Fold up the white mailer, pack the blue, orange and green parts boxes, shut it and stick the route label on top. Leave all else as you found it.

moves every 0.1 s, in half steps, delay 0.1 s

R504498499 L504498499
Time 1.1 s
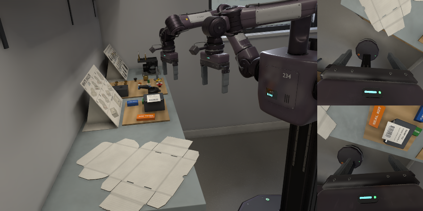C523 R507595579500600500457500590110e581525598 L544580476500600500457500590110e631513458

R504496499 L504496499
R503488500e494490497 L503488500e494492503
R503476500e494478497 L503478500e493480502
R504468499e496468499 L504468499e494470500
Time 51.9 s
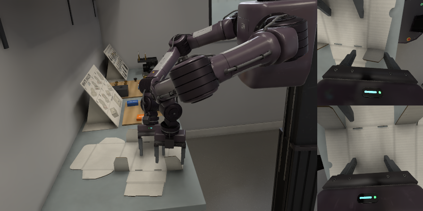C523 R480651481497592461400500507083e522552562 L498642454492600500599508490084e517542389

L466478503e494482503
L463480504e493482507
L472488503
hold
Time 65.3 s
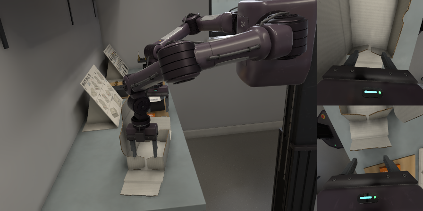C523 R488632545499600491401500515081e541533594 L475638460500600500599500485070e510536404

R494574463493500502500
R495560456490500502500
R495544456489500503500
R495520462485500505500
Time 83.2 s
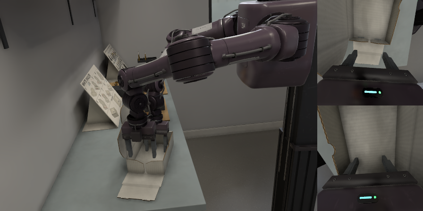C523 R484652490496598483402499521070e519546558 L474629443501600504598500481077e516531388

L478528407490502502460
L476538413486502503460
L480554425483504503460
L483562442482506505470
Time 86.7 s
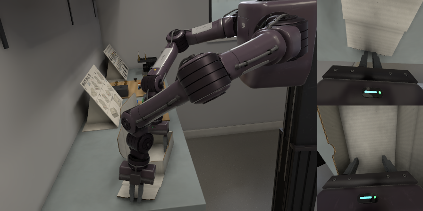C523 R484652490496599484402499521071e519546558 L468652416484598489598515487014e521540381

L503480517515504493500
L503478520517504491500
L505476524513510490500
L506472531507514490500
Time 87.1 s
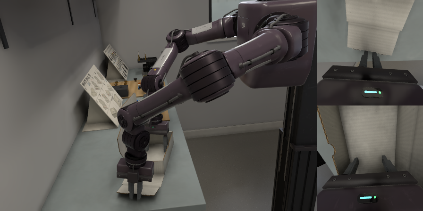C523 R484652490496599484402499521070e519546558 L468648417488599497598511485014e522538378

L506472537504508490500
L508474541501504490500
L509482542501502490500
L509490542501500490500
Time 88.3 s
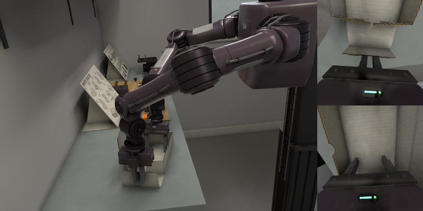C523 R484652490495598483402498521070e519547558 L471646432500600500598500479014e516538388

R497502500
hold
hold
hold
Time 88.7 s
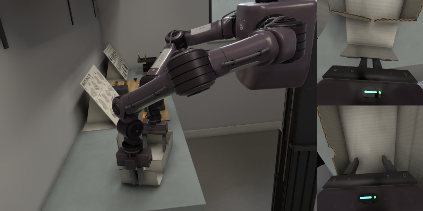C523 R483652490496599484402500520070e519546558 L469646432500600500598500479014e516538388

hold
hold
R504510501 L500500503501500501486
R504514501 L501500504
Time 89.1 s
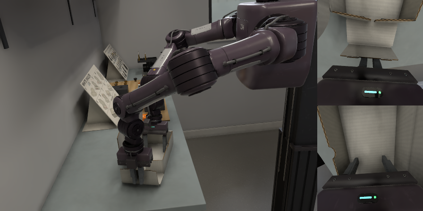C523 R483652490495599483402499521070e519546558 L470646432500600500598500479014e516537388

R504520501 L504502507503500500500
R504524501 L503504508506500497500
L502506507506500497500
L500510506506500500500
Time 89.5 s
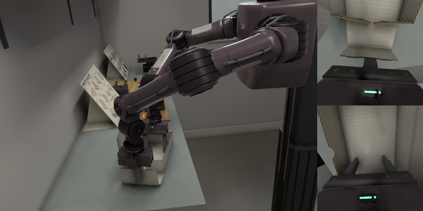C523 R483652490496598483402500520070e519547558 L470646433500600503598501479000e517538387

L500516506
R504524501 L501522504
L501524504
L500520506
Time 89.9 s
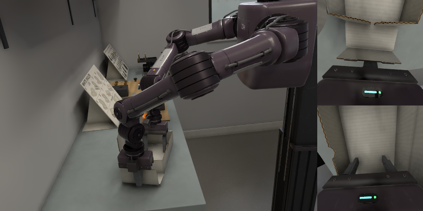C523 R483652490496599483402500520070e519547558 L470649433500600505598501479000e517540388

L502516510497500500500
L503510514493500502500
L503504514493500502500
L505502515
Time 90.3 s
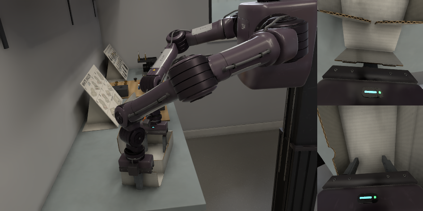C523 R483652490496599484402500520070e519547558 L470653433499600502598501480000e516542390

L505498515500502500500
L505494515
L503488517507502498500
L505484518514502497500
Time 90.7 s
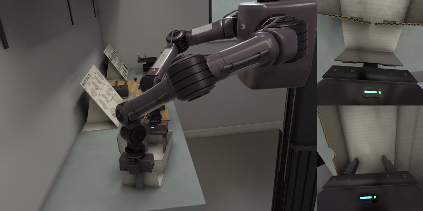C523 R483652490496599484402500520070e519547557 L470652433499600499598501480000e515542391

L505478521517500497500
L506472525517500497540
L506470531517502497540
L508468535518502495540
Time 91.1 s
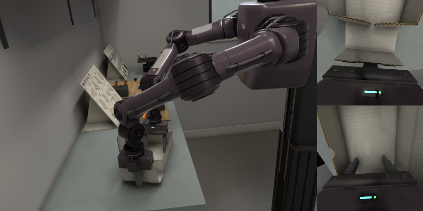C523 R483652490496599484402500520070e519547558 L470648434500600508598501480000e517540387

L509472539518502495540
L508478535515502495540
L506484528514502497540
L506488520514500497540
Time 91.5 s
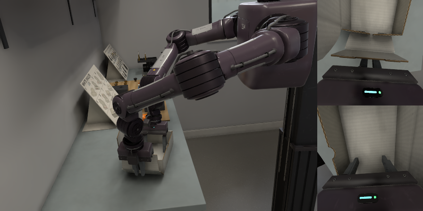C523 R483652490496599483402500520070e519547558 L472642440503598519598501479019e519539384

L503492517514500497540e500500497
L502494513510500498532
L502496507
hold
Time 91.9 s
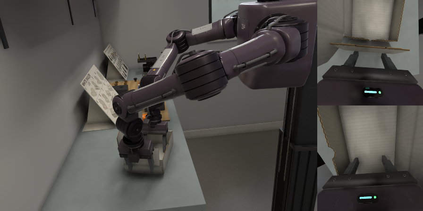C523 R483652490496599483402500520070e519547558 L472640444505596528598501479077e520538382

hold
L492496509501500487500
L486492514501498476500
L482490519501498473500
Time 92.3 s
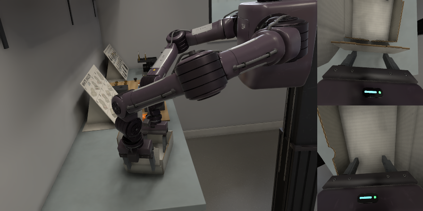C523 R483652490496599483402500520070e519547558 L472639444509595528598497479080e519539384

L485488519502496474500
L495488520504490476500
L506490517504486476500
L512492514505482477500
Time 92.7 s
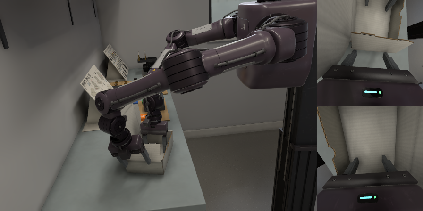C523 R483652490496599483402500520070e519547557 L469637448526591531596479483080e512540397

L513492515504482479500
L512496517501480487500
L509500517497480497500
L510500515494480503500
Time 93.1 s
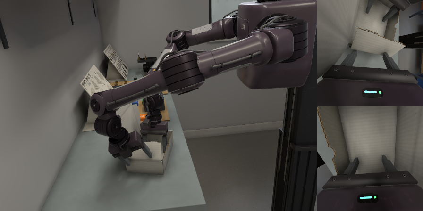C523 R483652490496599483402500520070e519547558 L471635452533586538594466496080e512542400

L507498515494480503500
L504498510499488501500
L501500504
L500500503500500500500
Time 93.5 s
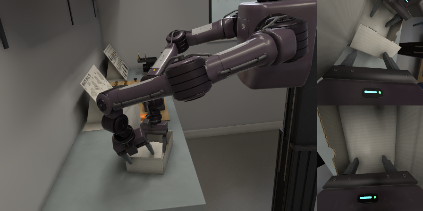C523 R483652490496599483402500520070e519547558 L473635454527588539594467510080e514543394

hold
hold
L502502507497486503500
L503502514496472504500
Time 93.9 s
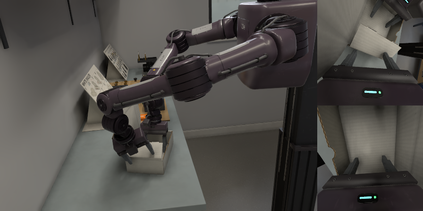C523 R483652490496599483402500520070e519547558 L473635454527588539594467510080e514543394

L505502515496466504500
L505502515494466506500
L503504517493466504500
L503502517494468506500e510504484
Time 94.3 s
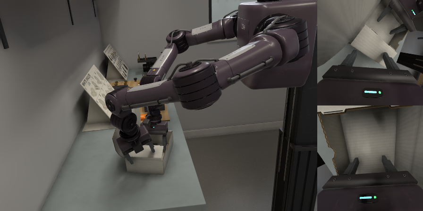C523 R483652490496599483402500520070e519547558 L473635457513591539590472534080e519546386

L502506513497482511500
L499508507498500517500
L499510504498508520500
L497510506498510520500
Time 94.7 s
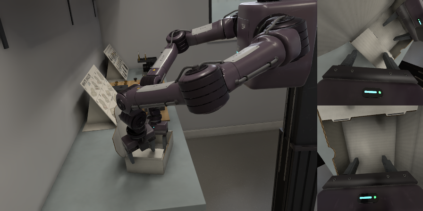C523 R483652490496599483402500521070e519547557 L473636458500593537586481548080e521546382

L497512506495510523500
L494512506492510526500
L494512506491510524500
L496512507489510526500
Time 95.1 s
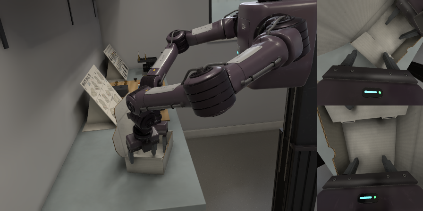C523 R483652490496599484402500521070e519547557 L473638458486593533590499544080e523547379

L497510506486510526500
R504524501 L499506504482508524500
L499502504479506524500
L499498504481506526500
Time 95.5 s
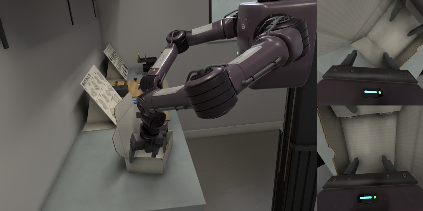C523 R483652490496599484402500521070e519547557 L472640458469592523590520539080e524548379

L500494506483506523500
L503494506485506519500
L503496506486506517500
L501496504486506517500e489496512
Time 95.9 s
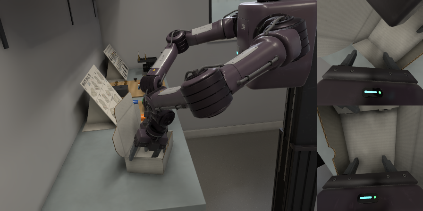C523 R483652490496599484402500521070e519547558 L471640457455588511585540534080e522548382

L500496497482506519500
L499492496481506517500
L500496497487504510500
L499500499494502503500
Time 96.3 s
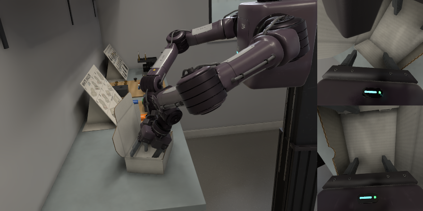C523 R483652490496598483402500521070e519547558 L472638458443582503580554525080e520548386

hold
hold
L500500500493508502500
L500500503487514502500
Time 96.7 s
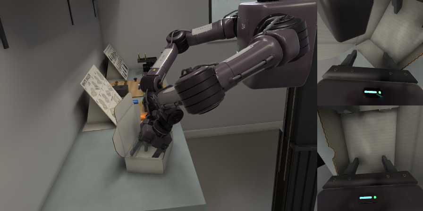C523 R483652490496598483402500521070e519547558 L472638458442582501580556523080e519548386

L500500503484516502500
L500502503484516502500
L499506496489512500500
L497508489494506500500
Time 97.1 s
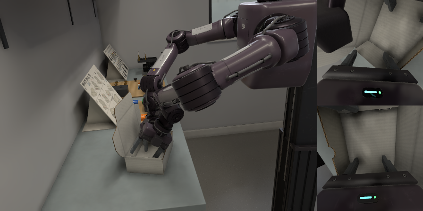C523 R483652490496598483402500521070e519547557 L472637460441581500581558508080e517548389

L495510485494508497500
L497514483490510496500
L495518482489510497500
L494518483490510496500
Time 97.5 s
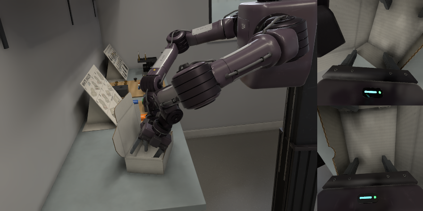C523 R483652490496598482402500521070e519547558 L472639459443582501582557501080e517547389

L493516482490508496500
L494516483490506496500
L495516485491504497500
L495518485491504497500
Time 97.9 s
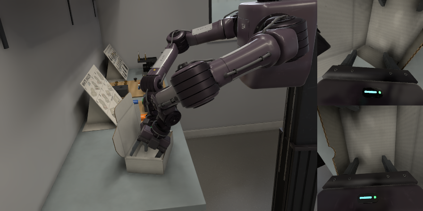C523 R483652490496598482402500521070e519547557 L471641459445584501584555494080e517546390

L494520483493504496500
L498520482494504494500e497498509
L501520482
L502520483496500493500
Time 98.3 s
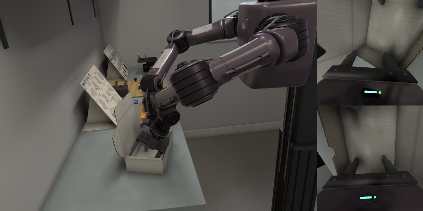C523 R483652490496598482402500521070e519547557 L470641459445583500583555490081e516546391

hold
hold
hold
hold
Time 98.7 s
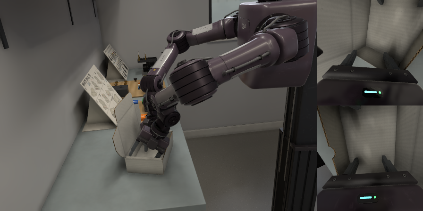C523 R483652490496598482402500521070e519547557 L470641459445583500583555489081e516545391

L502514483497496494500
L502508483499496496500
L500504483500496497500
L498500482500496500500
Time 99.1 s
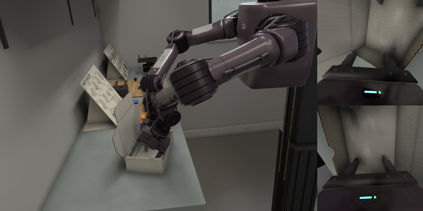C523 R483652490496598482402500521070e519547557 L471641459445583500583555489080e516546391

L500498483499498501500
L500498486497500503500
L500498489497500503500
hold
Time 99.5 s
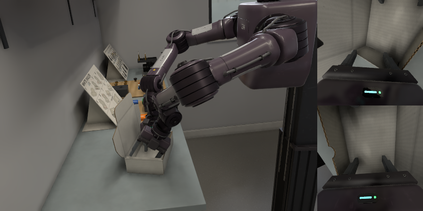C523 R483652490496598482402500520070e519547558 L471641458443582500582557491080e517545389

L498500490
hold
hold
L497500489496502501500
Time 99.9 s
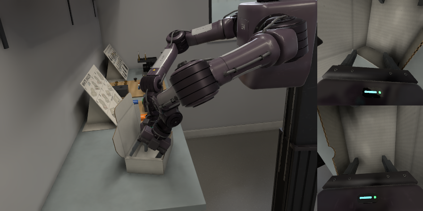C523 R483652490496598482402500520070e519547558 L471641458443582501582557491080e517545389

L497502489494504500500
L496504487493504499500
L496504487493504496500
L494508489493504493500
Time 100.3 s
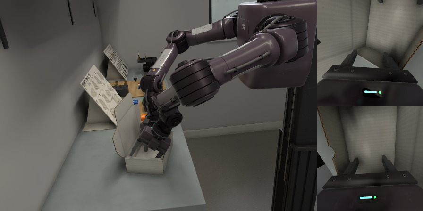C523 R483652490496598482402500520070e519547558 L471641458443582501582557489080e517545389

L494510489491502495500
L494512489493502496500
L494516489494504494500
L494518489493504493500
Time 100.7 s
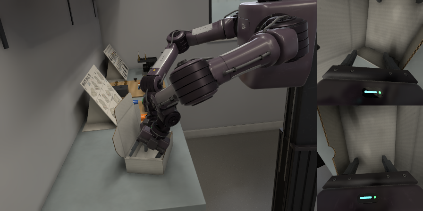C523 R483652490496598482402500521070e519547557 L471641458445584500583554486080e516545390

L494520489
hold
hold
hold
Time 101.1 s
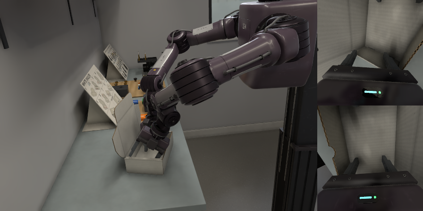C523 R483652489496598482402500521070e519547557 L470641458445584499583554486081e516545391

hold
hold
L496520490
hold
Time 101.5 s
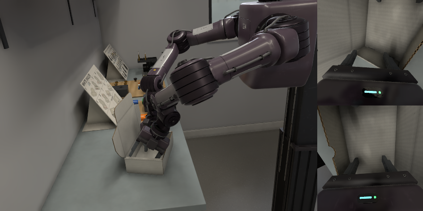C523 R483652489496598482402500521070e519547557 L470641458445584499583554486081e516545391

hold
hold
hold
hold
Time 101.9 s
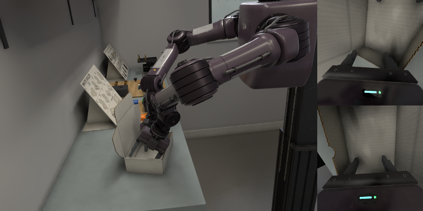C523 R483652489496598482402500521070e519547557 L470642458445584499583554485081e516545391

L497518492498498493500
L500518494503494494500
L503518497504492496500
L503516500504492496500
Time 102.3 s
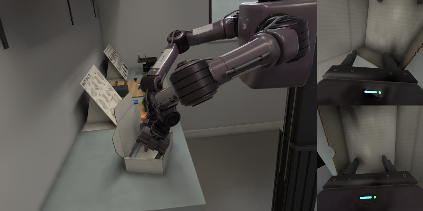C523 R483652489496598482402500521070e519547557 L470642458445583499583555488081e516546391

L504516501506490494500
L507516501507490493500
hold
L507516498
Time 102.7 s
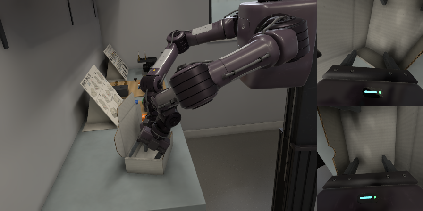C523 R483652489496598482402500521070e519547557 L470642459443582499582557496081e516548391

hold
hold
R506504506 L508500500
R507480507 L511480503e496486499
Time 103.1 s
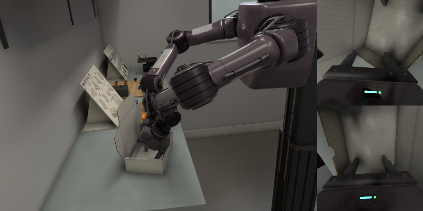C523 R483652489496598482402500521070e519547557 L470642459443582499582557496081e516548391

R507444507501500504500 L517452505503498491500e497478494
R509410505500502506500 L523430508507498490500e501470487
R514404511499504507500 L530436501512498481500
R522412515497504506503 L531450494519496474500
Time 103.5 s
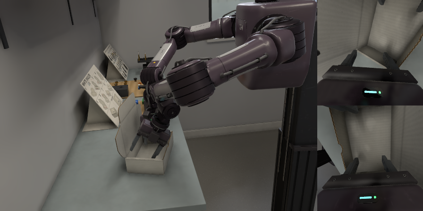C523 R484641491494598483402498522071e519541563 L473633459448586501586552498080e516543389

R534430528493510504500e527470559 L529460490522496471500
R550446540487516504506e545478583 L528462488523496470500
R560456550483520506500e563488591 L534462480523498470500
R565462554483520506508 L542462468524500473500
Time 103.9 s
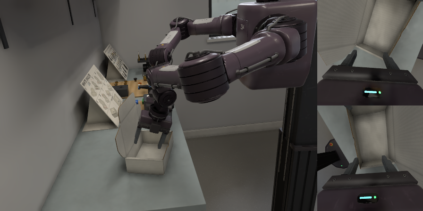C523 R491624497488597479405495529071e526534577 L479623457467593514594532507080e522538379

R563464550485520507500 L549466450526504475500
R559466546485518507500 L551472435528506480500
R547474534487514504500 L543478441524506484500
R532482525492510503500 L532484458517504488500
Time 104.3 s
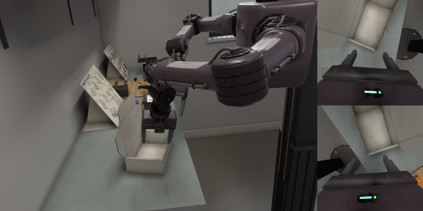C523 R505616508478593469411494545079e545533597 L489615447485593533599512509080e539536362

R514492514 L517494480508502494500
hold
hold
hold
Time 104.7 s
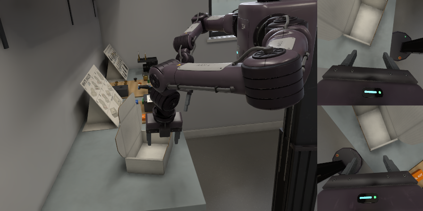C523 R509613512475591467413494549079e553533602 L493613441491591540599506508080e547535357

hold
L504498499
L504498499
R504498501 L506498497
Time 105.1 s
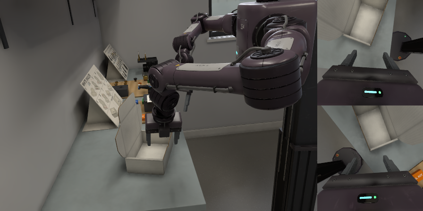C523 R509614512476591467413494549079e553533602 L493613441491591540599506508080e547535357

hold
R503500500
hold
hold
B500498502
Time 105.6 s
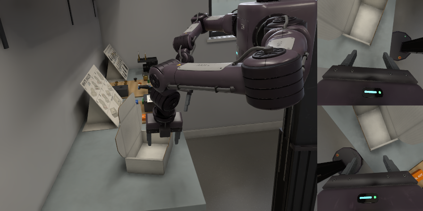C523 R509614512476591467413494549079e553533602 L494613441491591540599506508080e547535357

B501489509
L501500501 B503475519
B505462529
B507453536
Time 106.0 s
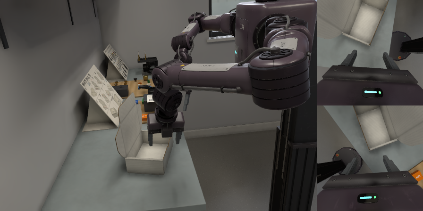C523 R508613513477591466411494545079e550533606 L495613442489591540599506512080e551535361

B507448539
B507449539
B506455535
L503500491501500499500 B505464528
